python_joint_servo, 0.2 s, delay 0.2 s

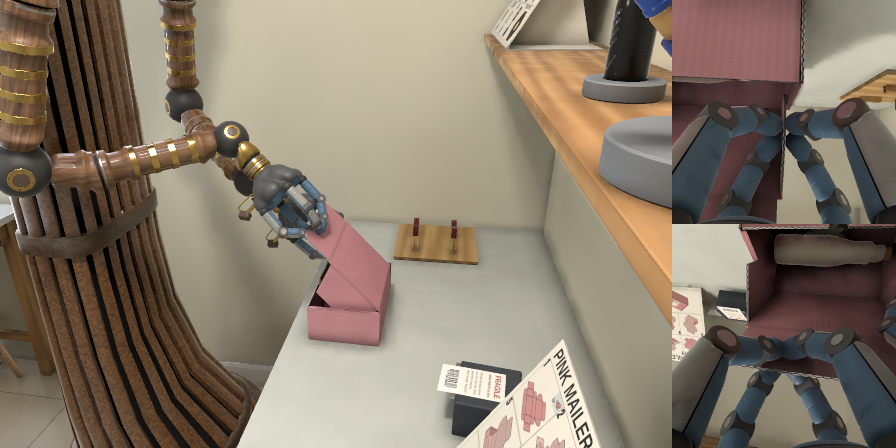R joints -16 -22 -23 117 -49 -67 3, 480 -66 995, 73 -20 -66, 58 70 42, 3, tips 0 -12 174, 11 -1 173, -1 10 172, -11 0 173. L joints -49 -24 6 102 -48 -46 28, 506 83 887, 81 0 -59, -44 67 -60, 11, tips 0 15 173, 14 -1 172, 1 -15 173, -14 1 172. Torso joints 630. Base. Camera 735 -1123 1490, -18 90 -40, 98 19 -2
right.servo_j([-0.286, -0.392, -0.400, 2.041, -0.851, -1.169, 0.051])
right.gripper.move(0.003)
right.move_thumb(0.000, -0.012, 0.174)
right.move_index(0.011, -0.001, 0.173)
right.move_middle(-0.001, 0.010, 0.172)
right.move_ring(-0.011, 0.000, 0.173)
left.servo_j([-0.863, -0.417, 0.101, 1.775, -0.846, -0.808, 0.484])
left.gripper.move(0.011)
left.move_thumb(0.000, 0.015, 0.173)
left.move_index(0.014, -0.001, 0.172)
left.move_middle(0.001, -0.015, 0.173)
left.move_ring(-0.014, 0.001, 0.172)
torso.move(0.630)
base.move(0.000, 0.000, 0.000)

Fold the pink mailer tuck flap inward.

right.servo_j([-0.286, -0.392, -0.400, 2.042, -0.853, -1.169, 0.051])
right.gripper.move(0.000)
right.move_thumb(0.000, 0.006, 0.161)
right.move_index(-0.015, 0.002, 0.153)
right.move_middle(0.000, -0.017, 0.152)
right.move_ring(0.017, 0.000, 0.152)
left.servo_j([-0.866, -0.490, 0.051, 1.886, -0.859, -0.872, 0.493])
left.move_thumb(0.000, 0.016, 0.173)
left.move_index(0.015, -0.001, 0.172)
left.move_middle(0.000, -0.015, 0.173)
left.move_ring(-0.015, 0.001, 0.173)
